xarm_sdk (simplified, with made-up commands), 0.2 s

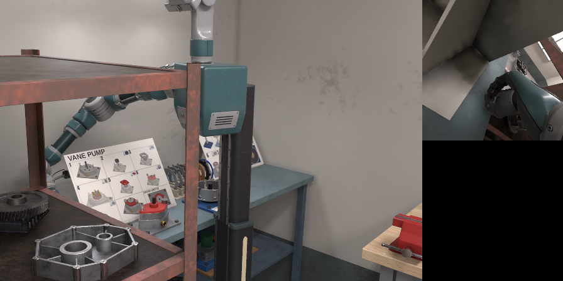R 456 -296 18, 12 9 -99, -36 93 4, 17, tips 16 32 124, 24 63 125, 6 63 125, -10 41 63, -21 40 57. Base. Camera 805 1282 706, -51 -83 -23, -85 52 3
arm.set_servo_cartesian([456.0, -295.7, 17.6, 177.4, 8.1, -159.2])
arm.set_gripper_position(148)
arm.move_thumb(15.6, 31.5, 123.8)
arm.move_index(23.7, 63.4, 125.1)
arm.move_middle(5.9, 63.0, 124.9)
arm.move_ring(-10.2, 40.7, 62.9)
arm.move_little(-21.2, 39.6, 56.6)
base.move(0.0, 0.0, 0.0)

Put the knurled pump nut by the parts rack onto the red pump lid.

arm.set_servo_cartesian([456.0, -295.2, 18.3, 177.4, 8.1, -159.2])
arm.set_gripper_position(19)
arm.move_thumb(17.0, 51.1, 116.6)
arm.move_index(21.8, 53.3, 122.2)
arm.move_middle(5.8, 53.6, 121.0)
arm.move_ring(-10.3, 40.7, 60.6)
arm.move_little(-20.3, 39.9, 54.9)
base.move(-0.2, -0.1, 0.0)
